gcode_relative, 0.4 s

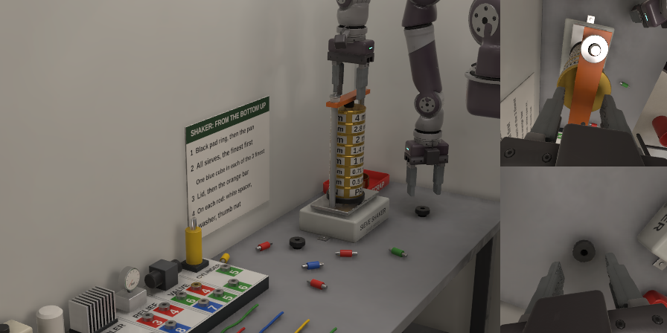R 315 -141 70, 0 0 -100, 75 66 0, 56. L 454 12 330, 1 0 -100, -100 2 -1, 48. Base. Camera -358 1722 776, 51 -80 -32, -85 -53 -1

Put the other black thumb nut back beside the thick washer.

T2 G91 G1 X5.5 Y35.1 Z40.0 A-0.3 B-0.1 C9.8 S54.9
